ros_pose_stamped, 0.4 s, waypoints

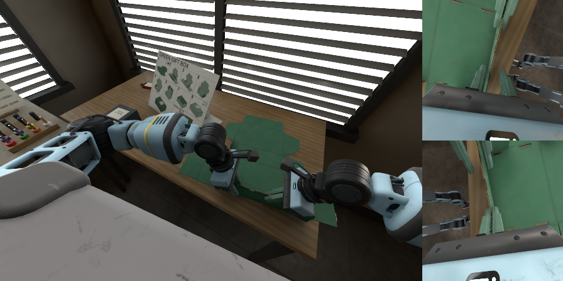R 415 -71 67, 0 50 -87, 100 3 2, 3. L 405 36 71, 2 -41 -91, -100 -4 0, 30. Base. Head 22 48. Camera 175 30 535, 62 25 -74, 37 -93 0
right_pose: {position: {x: 0.4148, y: -0.0710, z: 0.0667}, orientation: {x: -0.672, y: -0.694, z: -0.185, w: 0.179}}
right_gripper: {position: 0.0025}
left_pose: {position: {x: 0.4055, y: 0.0355, z: 0.0711}, orientation: {x: 0.705, y: -0.677, z: 0.153, w: 0.148}}
left_gripper: {position: 0.0300}
base: {forward: 0.0000, left: 0.0000, turn_left: 0.000}
head: {pan: 0.383, tilt: 0.839}

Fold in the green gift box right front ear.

right_pose: {position: {x: 0.4146, y: -0.0713, z: 0.0660}, orientation: {x: -0.672, y: -0.693, z: -0.187, w: 0.182}}
right_gripper: {position: 0.0003}
left_pose: {position: {x: 0.4058, y: 0.0354, z: 0.0663}, orientation: {x: 0.704, y: -0.677, z: 0.154, w: 0.148}}
left_gripper: {position: 0.0000}
base: {forward: 0.0001, left: 0.0001, turn_left: 0.000}
